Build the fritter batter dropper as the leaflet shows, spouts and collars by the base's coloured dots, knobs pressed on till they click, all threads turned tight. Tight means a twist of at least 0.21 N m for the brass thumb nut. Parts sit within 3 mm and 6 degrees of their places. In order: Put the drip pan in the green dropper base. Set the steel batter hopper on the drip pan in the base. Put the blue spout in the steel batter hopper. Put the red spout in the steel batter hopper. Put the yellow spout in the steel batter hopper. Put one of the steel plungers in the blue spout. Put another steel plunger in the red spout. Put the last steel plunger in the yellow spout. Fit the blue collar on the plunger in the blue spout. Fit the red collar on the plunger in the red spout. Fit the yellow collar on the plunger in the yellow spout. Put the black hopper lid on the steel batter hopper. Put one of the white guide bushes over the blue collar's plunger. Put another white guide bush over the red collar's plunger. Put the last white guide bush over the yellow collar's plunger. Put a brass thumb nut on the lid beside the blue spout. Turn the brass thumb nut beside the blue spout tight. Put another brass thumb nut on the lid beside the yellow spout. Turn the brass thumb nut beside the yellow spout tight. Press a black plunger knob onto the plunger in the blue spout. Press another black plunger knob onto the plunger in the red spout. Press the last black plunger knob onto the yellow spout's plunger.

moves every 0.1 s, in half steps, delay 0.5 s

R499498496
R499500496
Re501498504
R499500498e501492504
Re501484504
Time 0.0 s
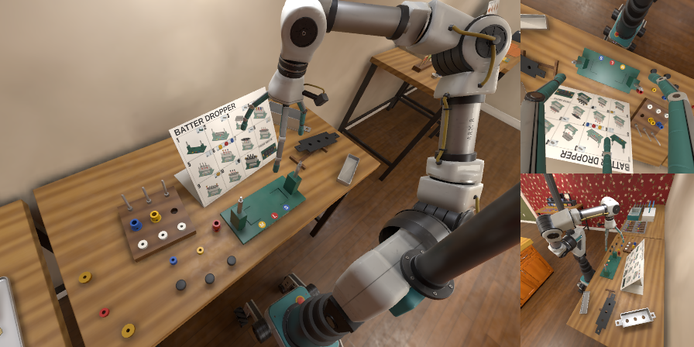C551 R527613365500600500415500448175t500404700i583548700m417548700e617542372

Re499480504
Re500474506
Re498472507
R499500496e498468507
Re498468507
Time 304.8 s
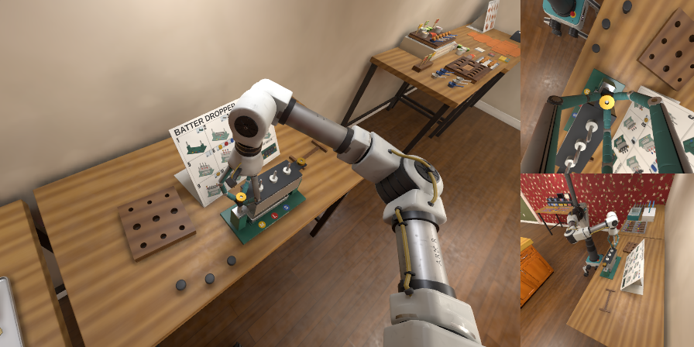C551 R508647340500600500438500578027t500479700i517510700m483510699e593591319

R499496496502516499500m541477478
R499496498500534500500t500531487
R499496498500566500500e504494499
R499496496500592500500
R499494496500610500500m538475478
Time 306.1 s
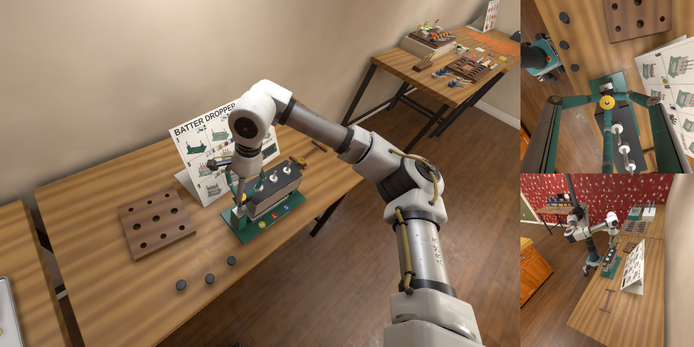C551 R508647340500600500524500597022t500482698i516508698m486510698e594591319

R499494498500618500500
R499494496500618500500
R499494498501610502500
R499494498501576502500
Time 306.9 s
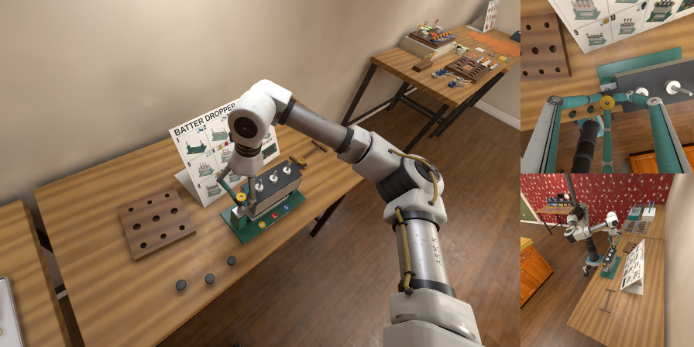C551 R508647339500600500599500485022t500482697i515509698m485509698e593591319

R499494498500514500500
R499494498501530502500
R499494498502540501500
R499494498502542501500
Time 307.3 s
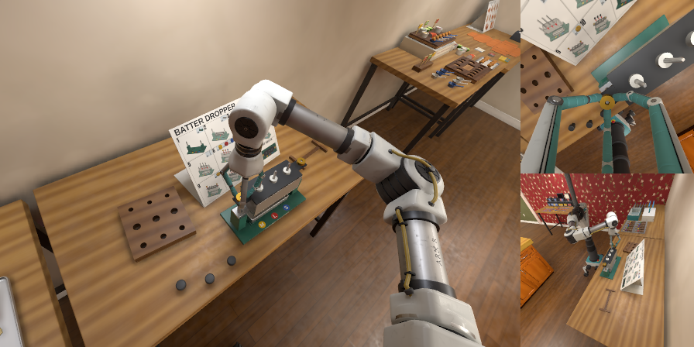C551 R508647339500600500588500453022t500482698i515509698m485509698e594591319

R499494498500544500500e504494499
R499494498500544500500
R499494498500544500500
R499494498500544500500
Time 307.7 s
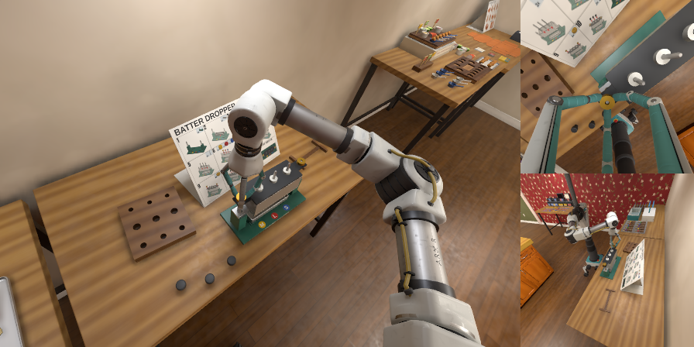C551 R508647339500600499584500445022t500482697i515509698m485509698e593591319

R499494498500544500500
R499494498500544500500
R499494498502544501500
R499494498502544501500i458478477m539473477
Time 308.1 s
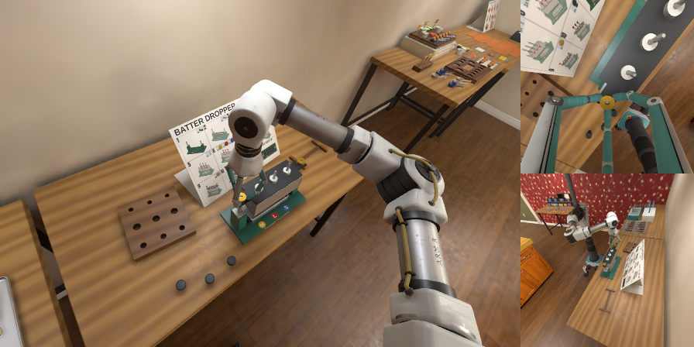C551 R508647339500600500566500425022t500482697i515509698m485509698e594590319

R501494498500544500500
R501494498500544500500
R499494498500544500500
R501494498500544500500i457480477m537472477
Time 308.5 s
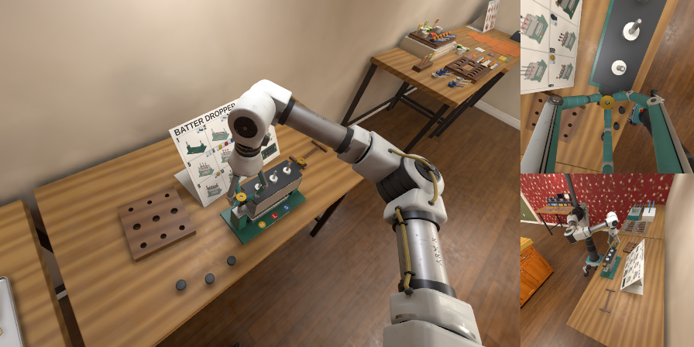C551 R508647339500600499542499409022t500482697i516509698m486510698e593590319

R501494498500544500500
R501494498500544500500i455481476m536470477
R501494498502544499500
R501494498502542499500i455483477
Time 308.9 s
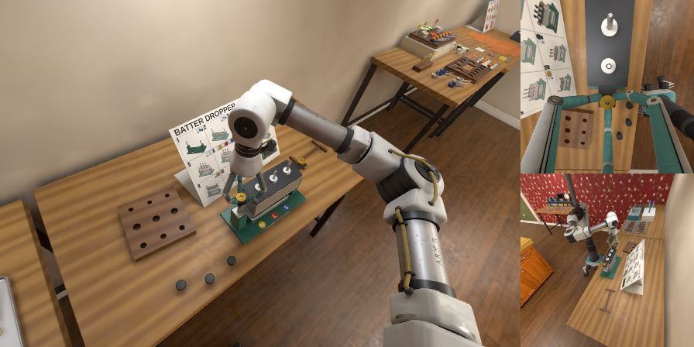C551 R508647339500600500516500401022t500482697i516508698m486510698e594591319

R501494498500534500500i454483476m535468477
R501494498501524502500i454485476m534467477
R501494498501518502500
R501494496500516500500t501529489i453486477m533465477
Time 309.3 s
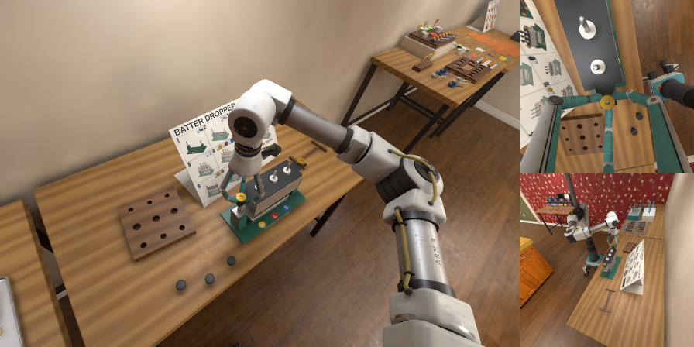C551 R508647339500600499488499401022t500482697i517507698m487511698e594591319

R499494496500516500500
R499494496500516500500t501529489i452487476m533464477
R501496496500496500500
Rt501529489i452488476m532463477
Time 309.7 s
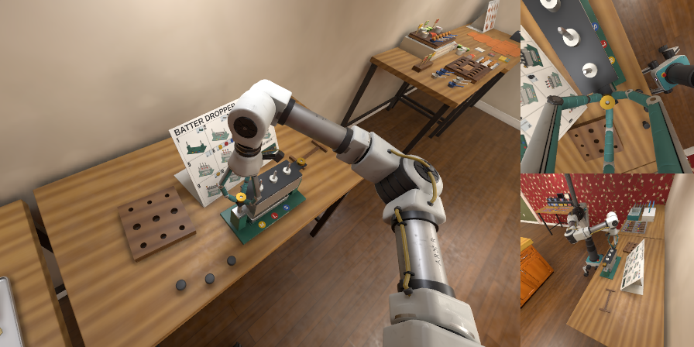C551 R508647340500600500467500405022t500483697i517506698m488512698e594591319

hold
Rt501529489i452488476
hold
Rt500515495i476492491m519483491
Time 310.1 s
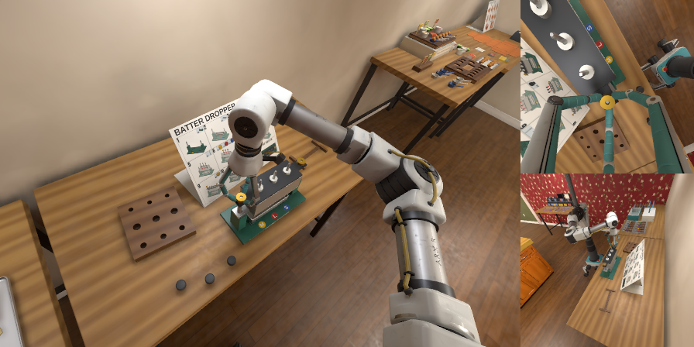C551 R508647339500600500459500409022t500482698i517506698m488512698e594591319

Rt500500501i500499500m501500500
Rt500499500i501500500m499500500
Rt500499500i500501500m498500500
Rt500499499i500502499m498499499
Rt500498500i501502500m498500500
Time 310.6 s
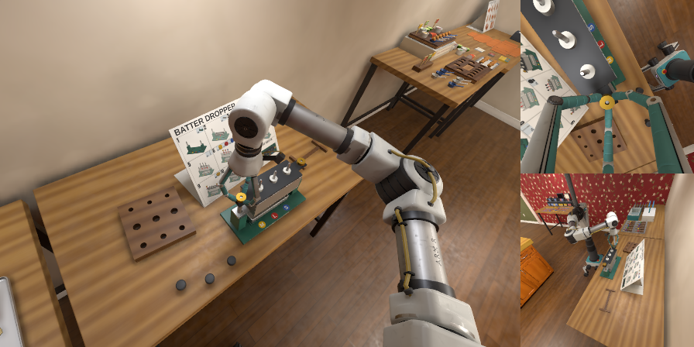C551 R508647339500600500463499407023t500482698i517506699m487512698e594591319

Rt500493500i505505500m493502500
Rt500493501i505505501m493501501
Rt500496501
hold
Ri500501500m499500500
R499494498
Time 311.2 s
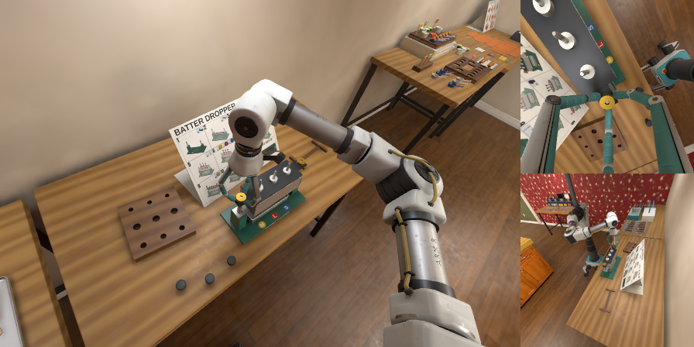C551 R508647339500600500463499407030t500478698i519508699m484513698e594591319

R499480498
R499454498
R499440488
R500442475
R497472449
R493514419
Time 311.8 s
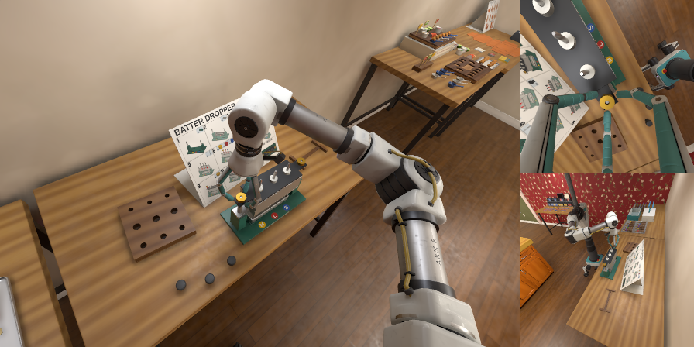C551 R508647339500600500463499407041t500473699i524513699m477514699e594591319

R493558394
R491590389500500500500
R493612396
R493628411500500500500e509534496
